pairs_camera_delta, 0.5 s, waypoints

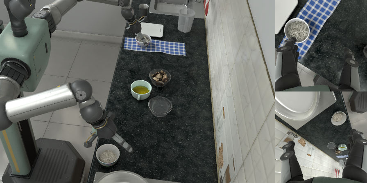R -95 189 1244, 24 54 81, -79 -37 49, 126, tips 0 -85 139, 23 83 142, 0 83 141, -23 83 141. L 24 -349 2094, 36 54 76, 40 65 -65, 126, tips 0 76 145, 23 -74 147, 0 -74 146, -23 -74 147. Camera 1345, 6 -72 -69

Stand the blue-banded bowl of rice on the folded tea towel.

R: position x=+0 y=+0 z=+0 thumb thumb_x=+0 thumb_y=+0 thumb_z=+0 index index_x=+0 index_y=+0 index_z=+0 middle middle_x=+0 middle_y=-1 middle_z=+0 ring ring_x=+0 ring_y=+0 ring_z=+0 | L: position x=-29 y=+110 z=-161 rotation rx=-0.3 ry=+15.8 rz=+7.6 thumb thumb_x=+0 thumb_y=-1 thumb_z=+0 index index_x=+0 index_y=+0 index_z=+0 middle middle_x=+0 middle_y=+0 middle_z=+0 ring ring_x=+0 ring_y=+0 ring_z=+0
